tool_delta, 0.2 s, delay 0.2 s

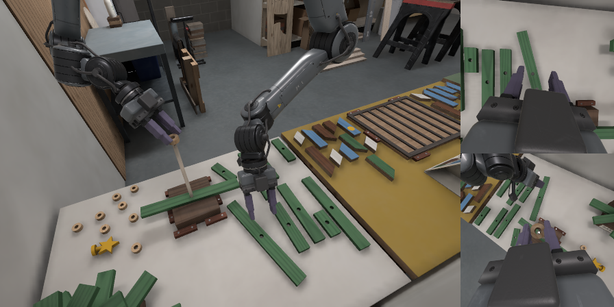R -178 347 428, 63 72 -30, -43 0 -90, 29. L 58 530 300, 13 84 -53, -97 0 -24, 52. Base. Camera 696, -4 70 71, 100 6 0

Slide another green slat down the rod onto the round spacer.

R500500500500500500471 L484494556518496472500 B500500500
